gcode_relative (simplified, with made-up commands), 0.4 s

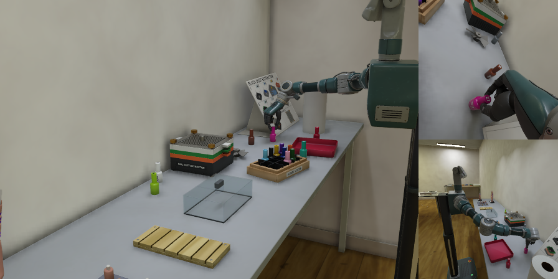R 560 -499 963, -1 0 -100, 72 70 0, 7, tips 15 29 124, 16 58 125, 6 44 71, -10 40 64, -21 39 57. Base. Camera 124 1592 1488, 34 -90 -27, -94 -35 -2

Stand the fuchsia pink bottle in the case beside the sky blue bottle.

G91 G1 X-4.4 Y19.4 Z60.6 A0.1 B0.0 C1.5 S0.0
M100 (thumb) 0.9 -0.2 1.0
M100 (middle) 0.1 0.4 -4.2
M100 (ring) 0.2 0.4 -4.3
M100 (little) 0.5 1.0 -2.2
